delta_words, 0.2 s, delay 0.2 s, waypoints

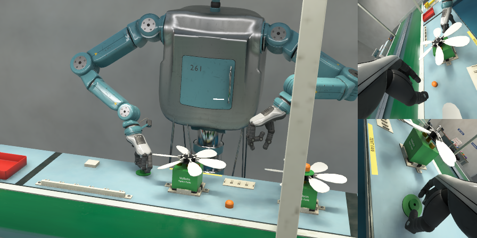R -95 802 1820, 0 100 0, 46 0 -89, 21, tips 16 22 106, 17 73 108, 7 43 74. L 285 607 1617, 0 100 -1, 97 0 25, 16, tips 15 -25 124, 16 -68 125, 7 -44 74. Base. Camera 810, 1 31 95, 100 -5 0

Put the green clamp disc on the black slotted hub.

R down 8 tipaway 0 close 2t501502500i501497500m500500500 L right 0t500500500i500500500m500500499 B499500500
